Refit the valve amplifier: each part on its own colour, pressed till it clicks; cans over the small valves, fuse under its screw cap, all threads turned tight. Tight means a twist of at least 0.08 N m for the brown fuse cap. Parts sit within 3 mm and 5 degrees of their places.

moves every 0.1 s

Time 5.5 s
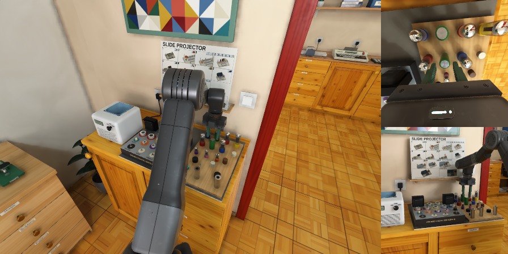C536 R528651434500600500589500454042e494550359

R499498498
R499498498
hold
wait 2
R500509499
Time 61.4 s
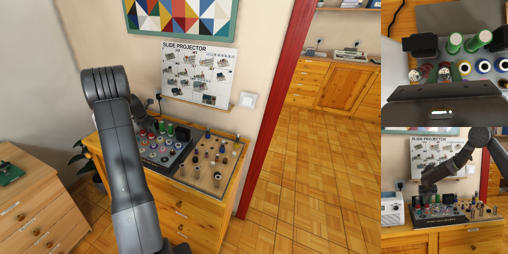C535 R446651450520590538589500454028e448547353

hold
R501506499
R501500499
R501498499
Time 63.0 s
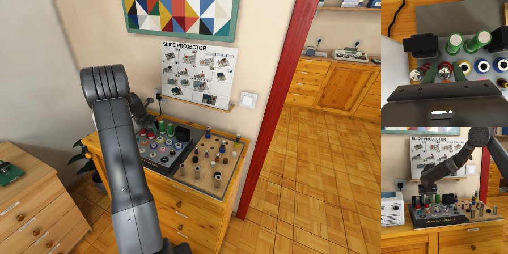C536 R446648449519591538589500454040e449545351

R502461498
R507455498
R523464497
R541478496499500500500
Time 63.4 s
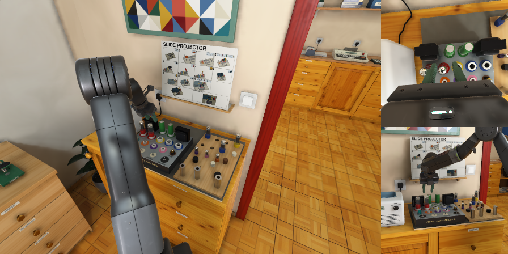C536 R451632449519591538589500454040e453539345

R551492495497500501500
R554500495496500502500
R555504494495500502500
R554504494495500503500
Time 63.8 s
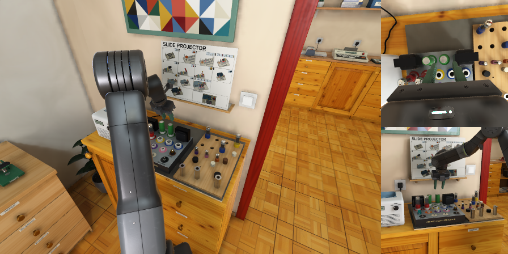C536 R473631447517593532589500454040e464536345

R554504494494500503500
R554504493493500503500
R554505493493501503500
R553504493492501504500
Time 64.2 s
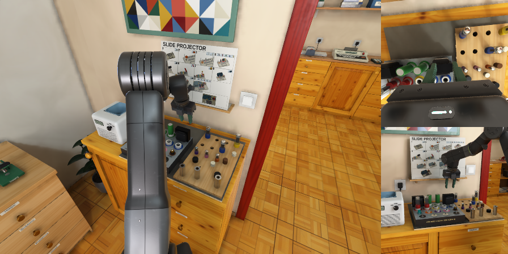C536 R497633444512597523589500454040e475538348

R553504493492500504500
R554504493493500504500
R553503492493500503500
R553503492493500503500
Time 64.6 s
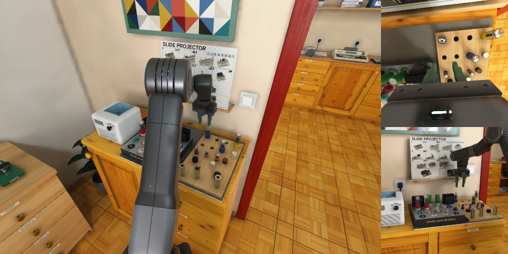C536 R520635442506599512589500454040e487543353

R553504493493500503500
R553504494494500503500
R553503494495500502500
R553504493496500501500
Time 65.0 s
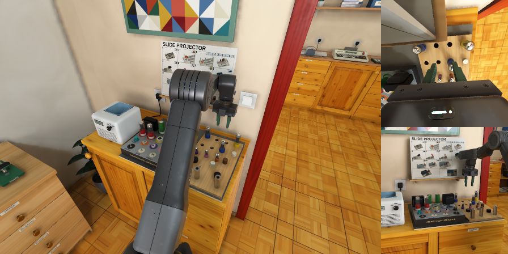C536 R543637439501600503589500454040e501552359

R549507494498500501500
R543510495499500501500
R528515496
R514518497
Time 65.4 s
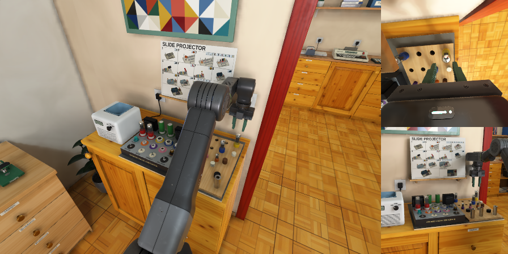C536 R561642437499600500589501454040e511561362

R504511499
hold
hold
hold
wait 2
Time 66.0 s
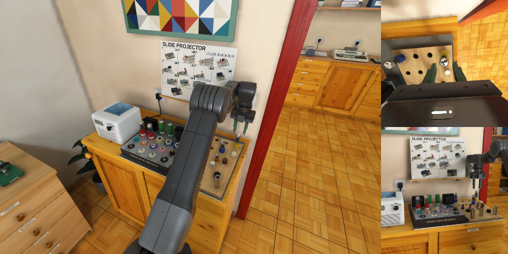C536 R563645437500600500589500454040e512563363

R498499498
hold
hold
hold
R499506499
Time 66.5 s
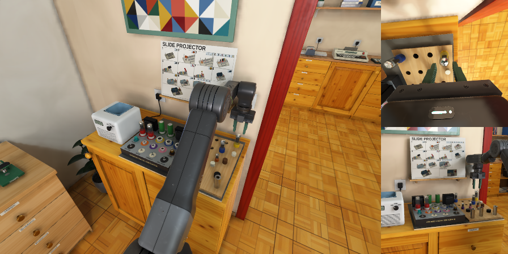C536 R563645437500600500589500454040e512562363

R500515499
R500523499
R500528499
R499527499
